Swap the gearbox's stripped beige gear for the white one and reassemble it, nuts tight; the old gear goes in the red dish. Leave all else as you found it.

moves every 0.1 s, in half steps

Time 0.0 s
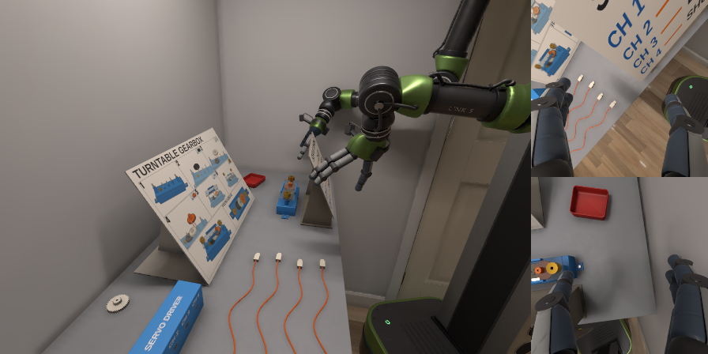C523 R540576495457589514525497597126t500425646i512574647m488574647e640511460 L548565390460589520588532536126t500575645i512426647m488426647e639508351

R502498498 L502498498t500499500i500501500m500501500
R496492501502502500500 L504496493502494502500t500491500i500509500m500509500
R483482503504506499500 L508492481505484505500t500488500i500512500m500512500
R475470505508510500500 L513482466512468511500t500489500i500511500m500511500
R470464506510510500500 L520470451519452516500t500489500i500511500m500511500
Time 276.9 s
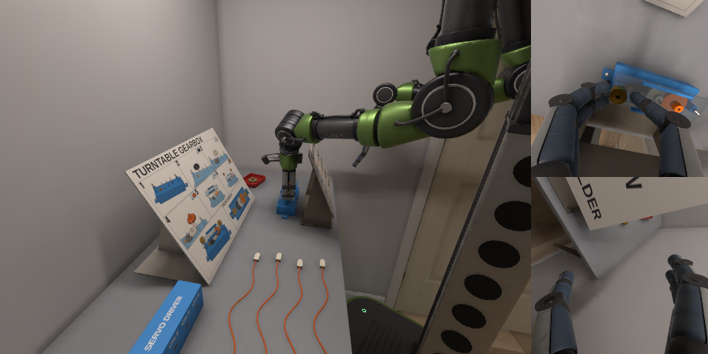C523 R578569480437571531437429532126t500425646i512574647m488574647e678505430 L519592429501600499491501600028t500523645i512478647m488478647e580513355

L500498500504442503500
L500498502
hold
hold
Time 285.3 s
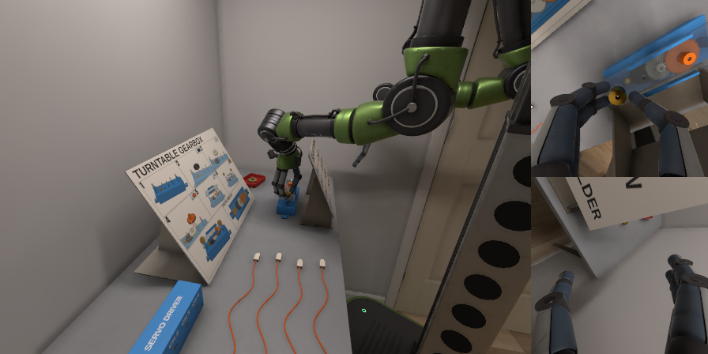C523 R578569480437571531436429532126t500425646i512574647m488574647e678505430 L519592429500600499572501569025t500521645i512479647m488480646e572514363

L500500498502360500500
L500500500502368502500
L498498498502376502500m500499500
L498498500502404502500
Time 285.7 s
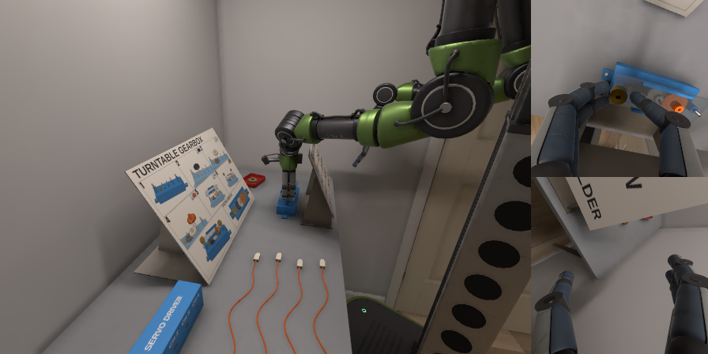C523 R578569480437571531437429532126t500425646i512574647m488574647e678505430 L519592429501600499500501600028t500523645i512477647m488478646e580513355

L498498500502442502500
hold
hold
hold
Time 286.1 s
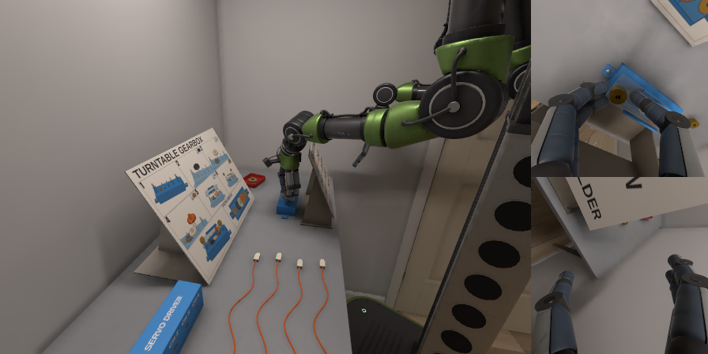C523 R578569479437571531437429531126t500425646i512574647m488574647e678505430 L519592429500600500467500594029t500523645i512477647m488478646e581512352

hold
Lt500496500i500506500m500505500
hold
Lt500496500
Lt500496500i500506499m500505500
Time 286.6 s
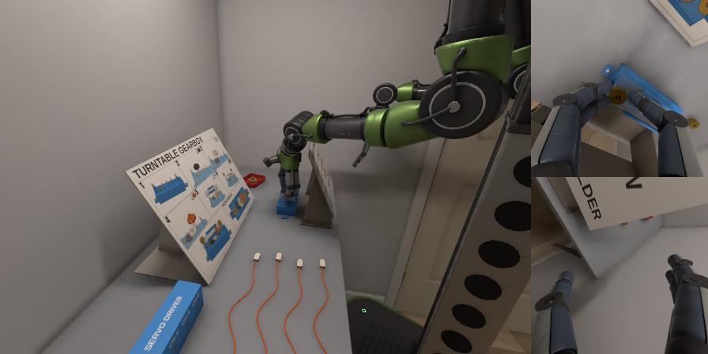C523 R578569479437571531437429531126t500425646i512574647m488574647e678505430 L519592429500600500467500594021t500520645i512482647m488482646e581512352

Lt500496500m500505500
Lt500496500i500501500
Lt500496499i500504499m500503499
Lt500486493i500512495m500511495
Lt500482492i500516494m500514494
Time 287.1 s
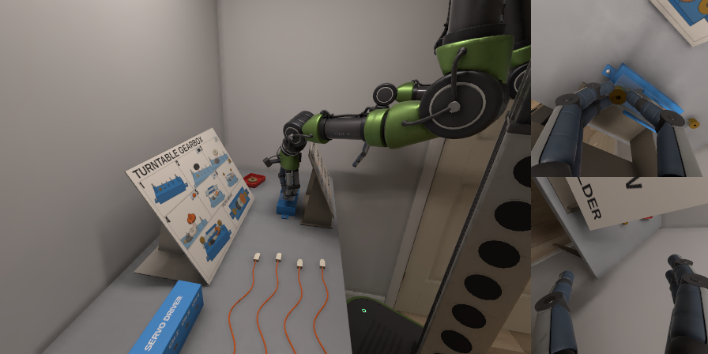C523 R578569479437571531437429532126t500425646i512574647m488574647e678505430 L519592429500600500467500594014t500516645i512485646m488485646e581512352

Lt500484492i500514494
L502498498500520500500t500483492i500515494m500514494
L502498498500554500500m500515494
L504498499502588500500
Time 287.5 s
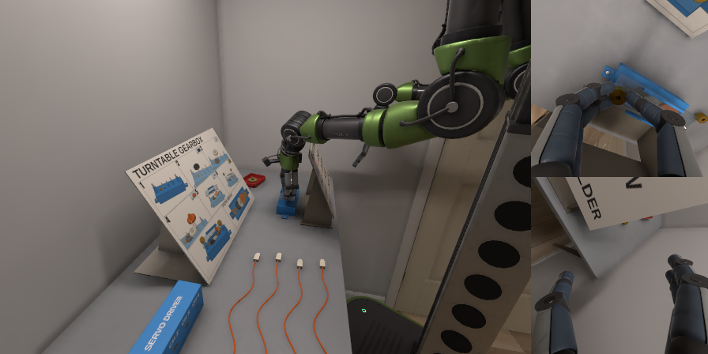C523 R578569480437571531437429532126t500425646i512574647m488574647e678505430 L519592429500600499483501599013t500516644i512486646m488486646e581513353

L504498501502610500500t500481492i500516494m500515494
L504498501502618500500t500478490i500518493m500517493
L504498499502620498500
L502498498500618498500t500477489i500519492m500518492
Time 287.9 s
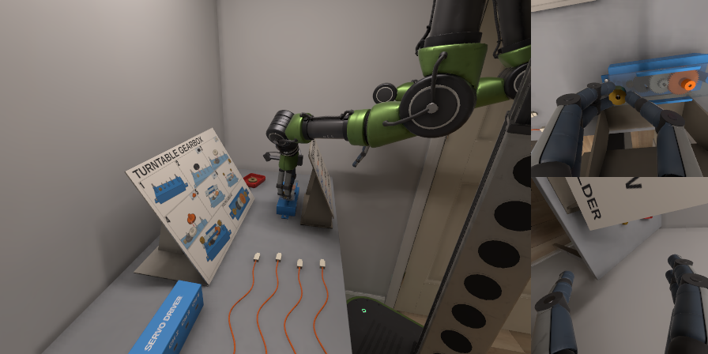C523 R578569479437571531437429531126t500425646i512574647m488574647e678505430 L519592429499600500549500587013t500515644i512486646m488486646e576514359

L502498498500618498500t500476488i500520491m500519492
L502498498500618500500
L503498496500618500500t500475487i500521490m500520491
L503498496498618500500
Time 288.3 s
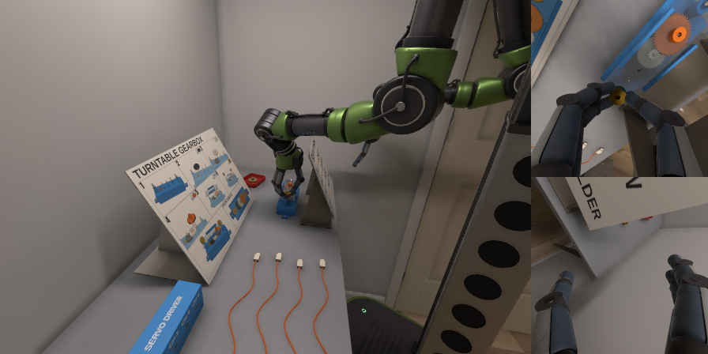C523 R578569480437571531437429532126t500425646i512574647m488574647e678505430 L520592429499600501594501535012t500515644i512486646m488486646e567514366

L503498496498618498500
L503498496498602498500
L502498498498564498500
hold
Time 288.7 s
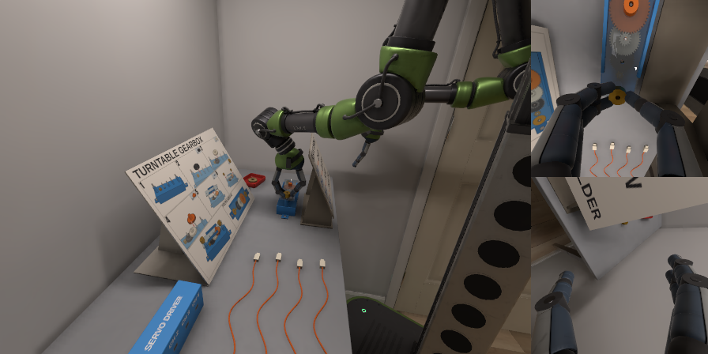C523 R578569480437571531436430532126t500425646i512574647m488574647e678505430 L520592429500600501599500485012t500515644i512486646m488486646e562513373

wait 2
L502498498500500500500
Lt500486494i500512496m500512496
L502498498500496500500t500499500i500501500m500501500
L502498498500474500500t500501500i500499500m500499500
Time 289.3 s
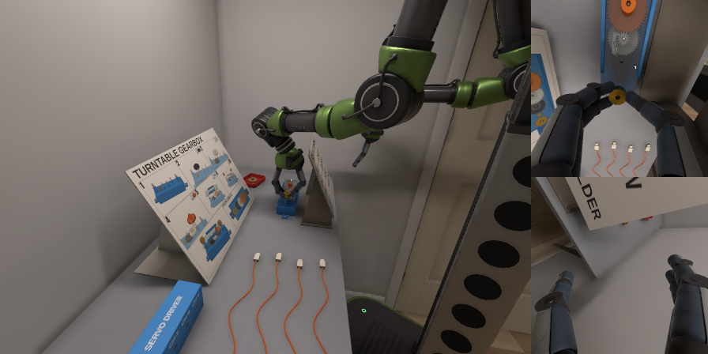C523 R578569480437571531436429532126t500425646i512574647m488574647e678505430 L520592429500600500598500482014t500516644i512485647m488485646e561513373

L502498500500432500500t500502500i500498500m500498500
L500500500502392500500t500503499i500497499m500497499
L500500500502368500500t500505500i500494500m500495500
L500498500502360500500t500506501i500493500m500495500
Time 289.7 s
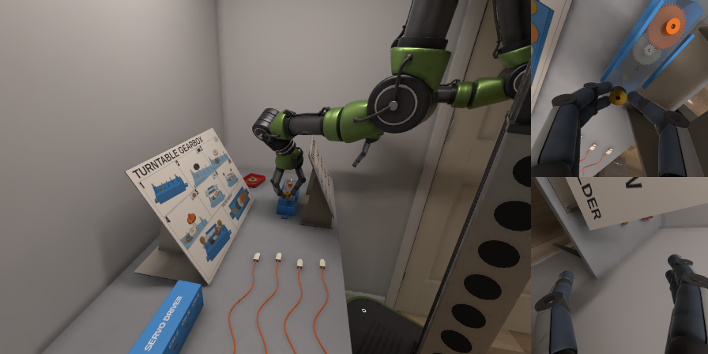C523 R578569480437571531436429532126t500425646i512574647m488574647e678505430 L519592429500600500595500532021t500520644i512482646m488481646e566514368

L500498500502358500500
L500498500502358500500t500502501i500498500
L500498500502358500500
L500498500502364500500
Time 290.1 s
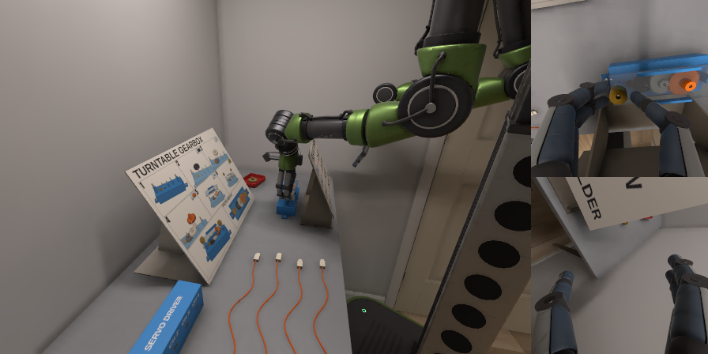C523 R578569480437571531437429532126t500425646i512574647m488574647e678505430 L519592429500600499530501595029t500524645i512477646m488477646e576514360

L498498500502372502500
L498498500502384502500
L498498502502418502500
hold
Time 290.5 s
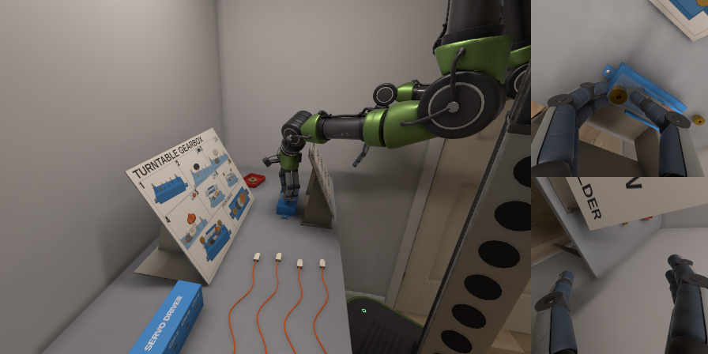C523 R578569479437571531437429531126t500425646i512574647m488574647e678505430 L519592429501600499473501596029t500524645i512477646m488477646e581512353

L500500500502486502500
hold
hold
Lt500497500i500503500m500503500
Lt500495500i500510500m500505500
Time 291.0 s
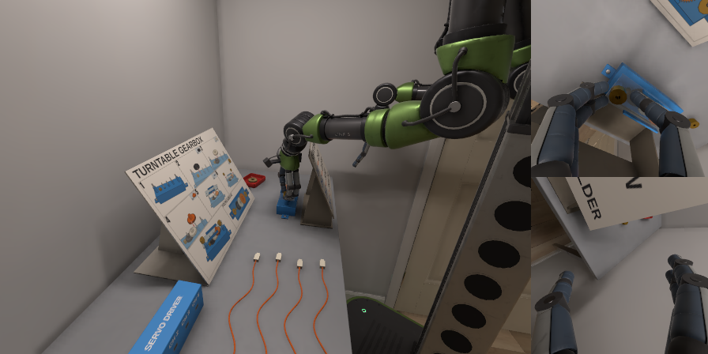C523 R578569480437571531437429531126t500425646i512574647m488574647e678505430 L519592429500600500467500594028t500523645i512478646m488478646e581512352

Lt500495500i500506500
Lt500495500i500505500m500505500
Lt500495500i500500499m500505500
Lt500500499m500505500
Lt500491497i500507498m500506498
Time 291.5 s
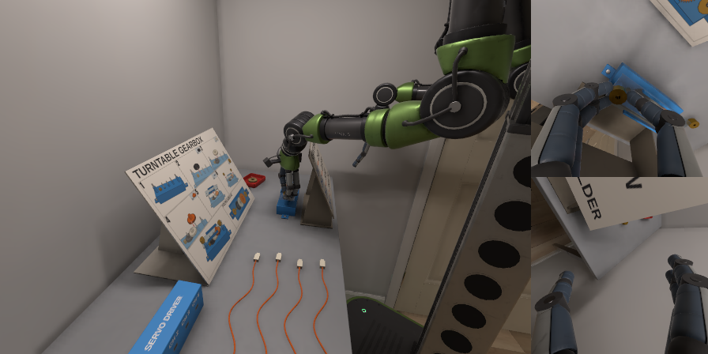C523 R578569480437571531437429532126t500425646i512574647m488574647e678505430 L519592429500600500467500594019t500518646i512483646m488483647e581512352

Lt500482491i500516494m500513494
L500498500500504500500t500480491i500516494m500515493
L502498500500534500500
L502498500500570500500
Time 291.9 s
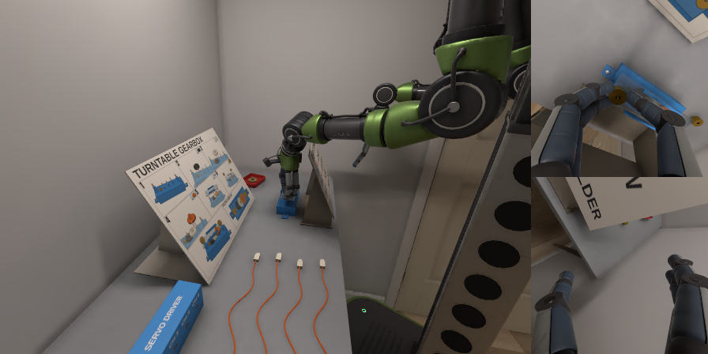C523 R578569480437571531437429532126t500425646i512574647m488574647e678505430 L519592429500600500476500597015t500516645i512485646m488484646e581512352

L502498498500600500500i500515495
L504498499502612500500t500480491i500516494m500515494
L504498499502618500500t500477489i500518493m500517493
L504498499500618498500t500475488i500519492m500519492
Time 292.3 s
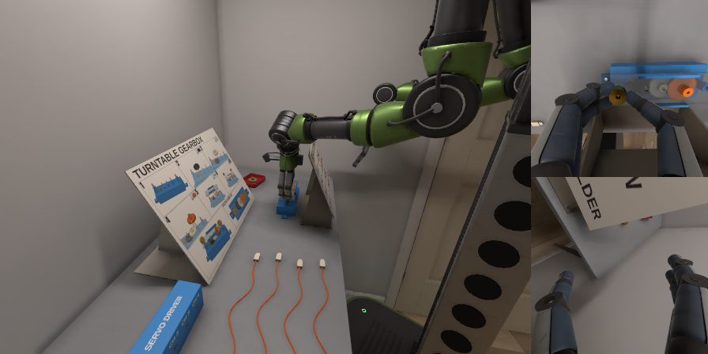C523 R578569480437571531437429532126t500425646i512574647m488574647e678505430 L519592429499600500540500592014t500516644i512485646m488484646e577513358

L502498498500620498500t500475487i500520491m500520491
L502498498500618498500t500475487
L503498496500618498500i500521491
L503498496500618500500
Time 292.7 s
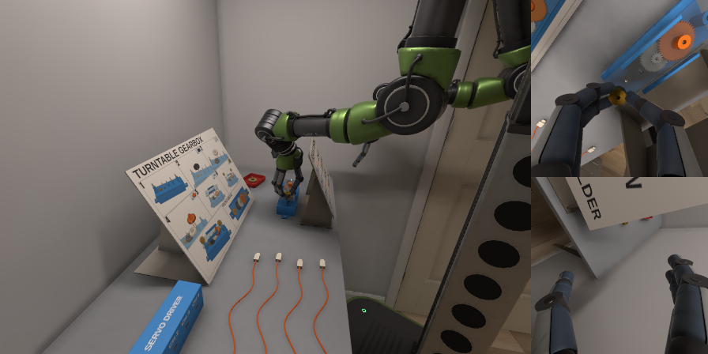C523 R578569480437571531436429532126t500425646i512574647m488574647e678505430 L520592429499600501585500552014t500515644i512485646m488484646e569514366

L501498496498618500500
L501498496498616500500
L500496498498586498500
L502496498498548498500
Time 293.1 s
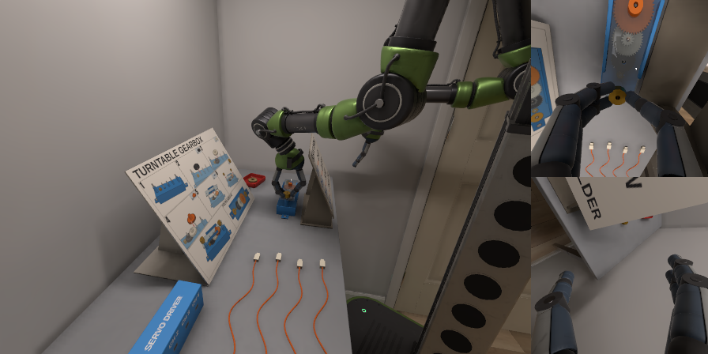C523 R578569480437571531437429532126t500425646i512574647m488574647e678505430 L520592429500600500599500489014t500516644i512485646m488484646e562513372

hold
L502498498500504500500
hold
hold
L502496498500498500500t500479490i500517493m500518492
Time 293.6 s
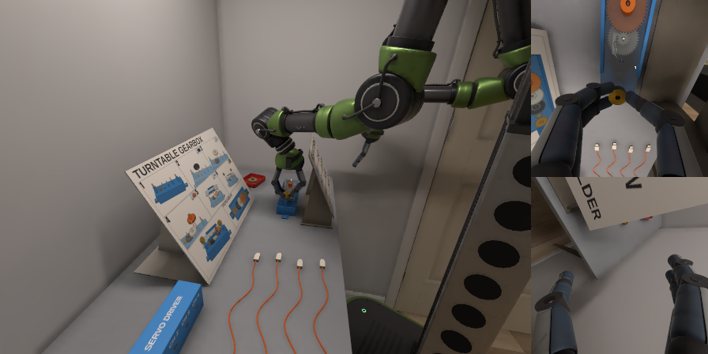C523 R578569480437571531437429532126t500425646i512574647m488574647e678505430 L520592429500600500598500482014t500515644i512485646m488484646e561513373

L500498500500488500500t500491496i500508497m500508497
L500498500500448500500t500501500i500499500m500499500
L502498500500406500500t500502500i500498500m500498500
L502498500500374500500t500502500i500496500m500497500
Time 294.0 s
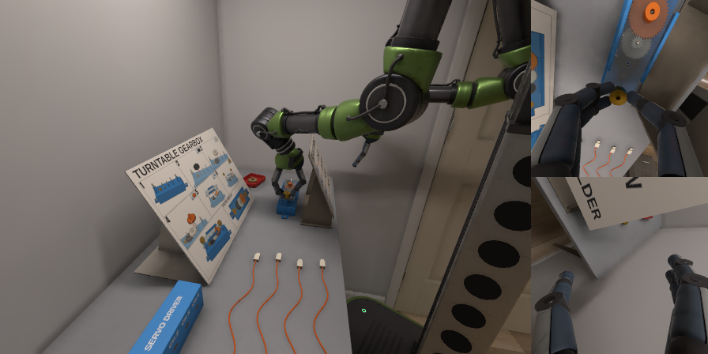C523 R578569480437571531436429532126t500425646i512574647m488574647e678505430 L519592429500600500599500515018t500518645i512484646m488482646e563514371

L502498500500364500500t500503500i500495500m500497500
L500498500502360500500
L500498500502360500500
L500498500502358500500t500502500i500498500m500498500
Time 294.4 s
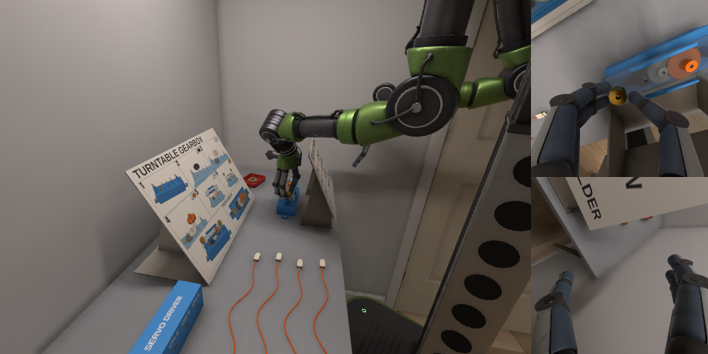C523 R578569480437571531437429532126t500425646i512574647m488574647e678505430 L519592429500600499565501576024t500521645i512480646m488480646e572514363

L500498500502360502500
L500500500502368502500t500502501i500498501
L498500498502378502500t500502501m500499500
L498498500504404503500
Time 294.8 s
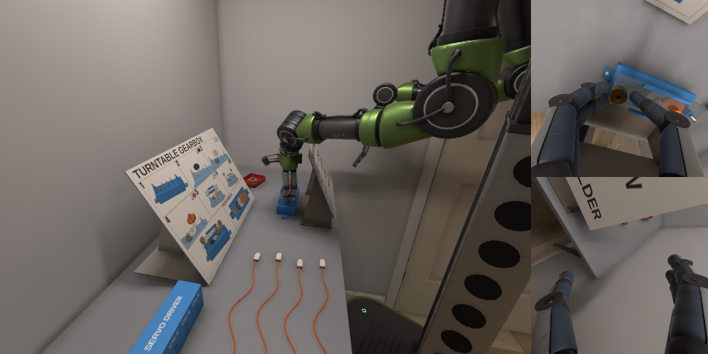C523 R578569479437571531437429532126t500425646i512574647m488574647e678505430 L519592429501600499483501599028t500523645i512478647m488478646e580513355

L500498500504442503500
hold
L500500500500494502500
L500500500
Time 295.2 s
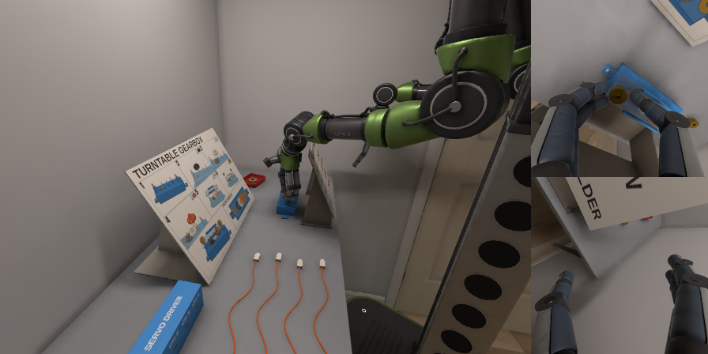C523 R578569479437571531437429531126t500425646i512574647m488574647e678505430 L519592429500600500466500594028t500523646i512478647m488478646e581512352

hold
hold
Lt500495500i500506500m500504500
hold
Lt500495500m500504500
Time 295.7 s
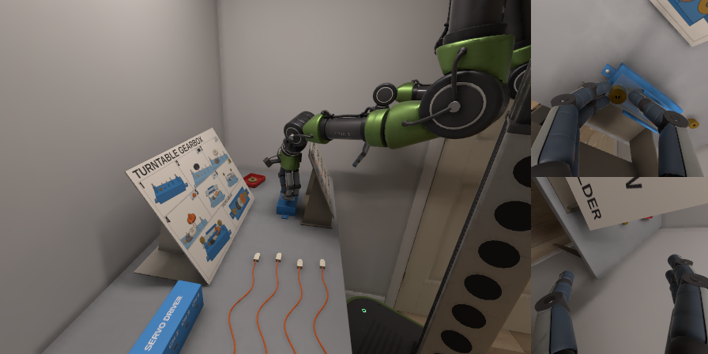C523 R578569479437571531437429531126t500425646i512574647m488574647e678505430 L519592429499600500467500594023t500520646i512481647m488480646e581512352

Lt500495500m500504500
Lt500495500i500500499m500504500
Lt500499500m500504500
Lt500495498i500505498m500503499
Lt500485493i500514496m500510496
Lt500480490i500518494m500514494
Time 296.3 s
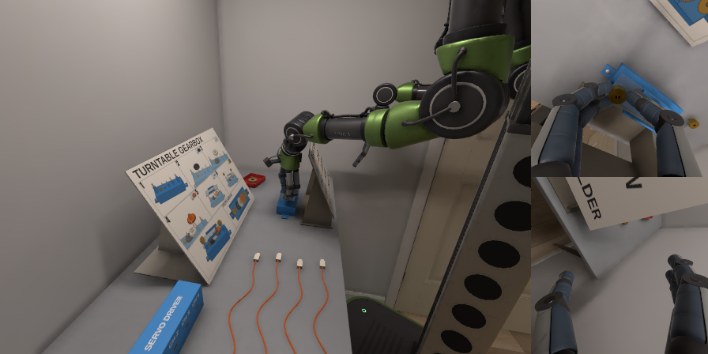C523 R578569480437571531437429532126t500425646i512574647m488574647e678505430 L519592429499600500467500594016t500516645i512483646m488484646e581512352

Lm500514494
L500498498500520500500
L502498498500556500500t500479490i500518493m500516494
L502498498500588500500t500475487i500521491m500519492
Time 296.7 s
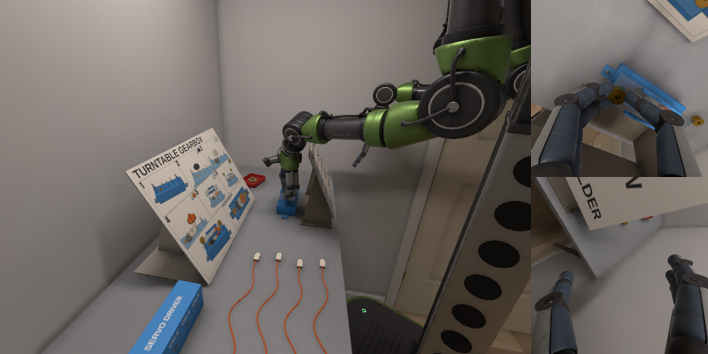C523 R578569480437571531437429532126t500425646i512574647m488574647e678505430 L519592429500600499477500597013t500515644i512484646m488485646e581513353

L502498498500610500500i500521491
L502498498502618498500
L502498498502620498500
L502498498502620498500
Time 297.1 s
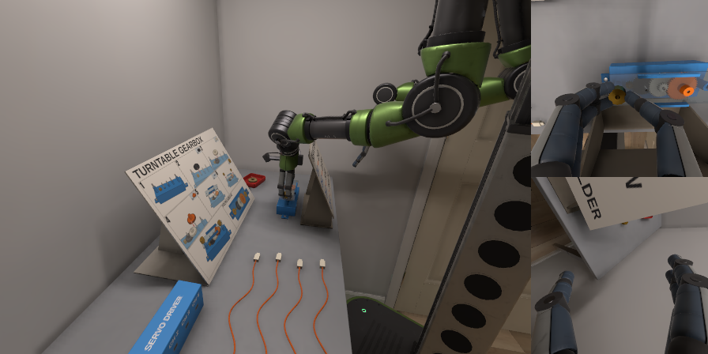C523 R578569480437571531437429532126t500425646i512574647m488574647e678505430 L519592429499600500533501595012t500515644i512485646m488486645e576514359

L502498498500620498500
L500498498500620498500
L500498498500620498500
L500498498500610498500
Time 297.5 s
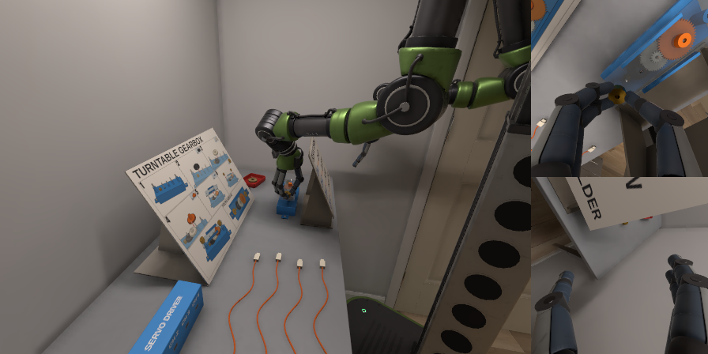C523 R578569479437571531437429531126t500425646i512574647m488574647e678505430 L520592429499600501589500545012t500515644i512484646m488487645e568514366

L500500500500476500500m500515493
hold
hold
hold
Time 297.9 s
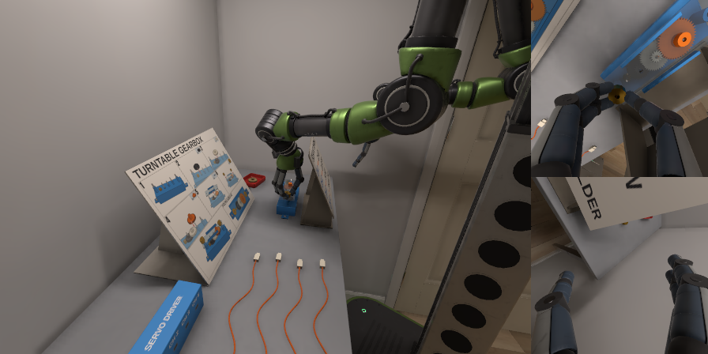C523 R578569479437571531437429531126t500425646i512574647m488574647e678505430 L520592429499600500585500553012t500514644i512484646m488486645e569514365

hold
Lt500484493i500514495m500511496
Lt500496499i500503499m500503499
Lt500501500i500499500m500499500
Lt500502500i500498500m500498500
